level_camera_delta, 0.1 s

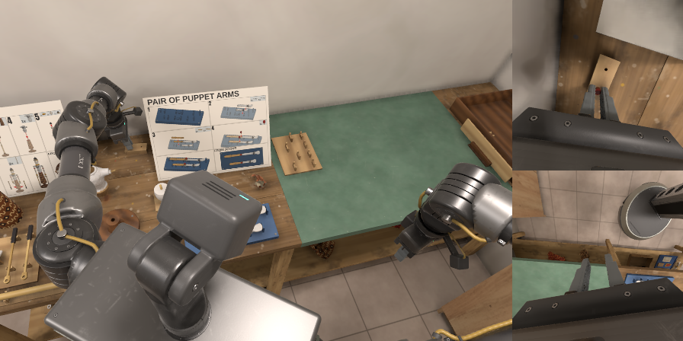R 381 735 335, 0 100 0, -84 0 -54, 28. L -429 1010 869, 13 99 4, 24 0 -97, 11. Base. Camera 1047, 4 80 60, 100 -5 0

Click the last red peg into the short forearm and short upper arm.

L500495500500500500489
